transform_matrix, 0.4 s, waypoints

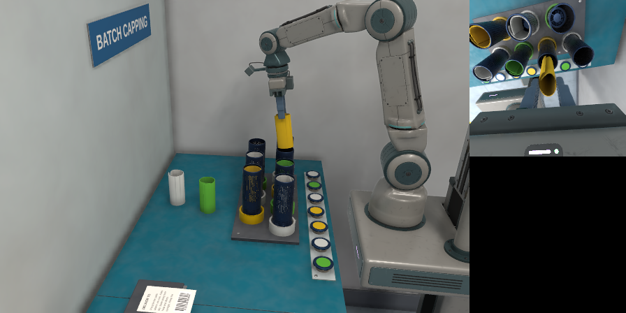R 398 -205 311, -16 1 -99, -6 -100 0, 29. Base. Camera 369 1061 756, 13 -89 -43, -99 -14 0
matrix: 0.985 -0.065 -0.159 0.398 -0.063 -0.998 0.014 -0.205 -0.160 -0.003 -0.987 0.311; gripper: 0.029
base: 0.000 0.000 0.000

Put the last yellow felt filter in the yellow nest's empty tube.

matrix: 0.987 -0.064 -0.149 0.401 -0.062 -0.998 0.015 -0.206 -0.149 -0.005 -0.989 0.298; gripper: 0.025
